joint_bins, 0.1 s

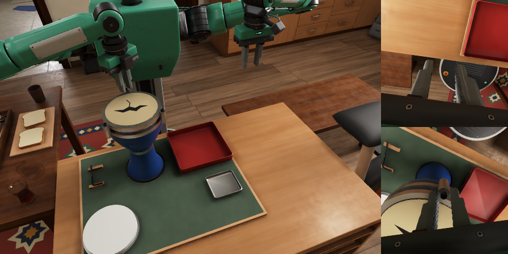R joints 103 30 -74 124 -69 101 -123, 390 -52 299, 0 0 -100, -65 76 0, 17. L joints 130 68 -101 122 -64 105 -121, 422 350 334, 0 1 -100, 7 -100 -1, 32. Torso joints 562. Base. Camera 1113 7 753, -72 14 -68, 23 97 -4

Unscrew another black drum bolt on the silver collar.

133 129 124 128 130 124 166 40 128 128 128 128 128 128 128 74 128 128 128 128
